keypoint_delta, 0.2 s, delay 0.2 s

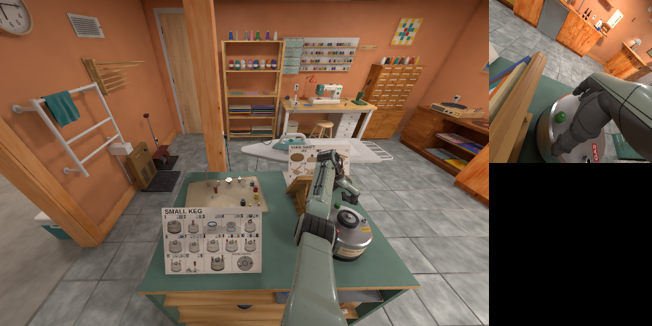R 472 629 561, 0 100 0, 96 0 -29, 83, tips 19 -13 147, 20 125 148, 8 52 90, -13 49 79. Base. Head 57 36. Camera 830, 0 59 81, 100 0 0

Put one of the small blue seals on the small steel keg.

R500459500523500492477500506t500519501i499486501m500500500r500500499 B500500500 E499500
